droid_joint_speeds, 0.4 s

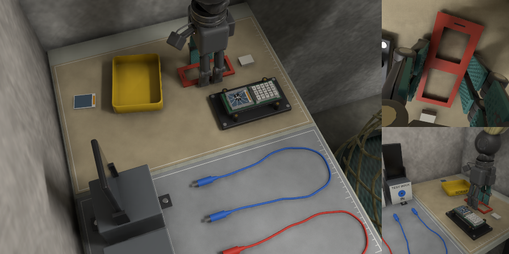R joints 115 -3 12 98 -29 -19 17, 720 -83 18, 0 1 -100, 31 -95 -1, 49. Torso joints 715. Base. Camera 747 419 656, 1 -49 -87, -100 0 -1

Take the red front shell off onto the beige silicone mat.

[0.00, -0.01, 0.00, 0.00, 0.00, -0.01, 0.00, 0.45, 0.000, 0.000, 0.000, 0.000]
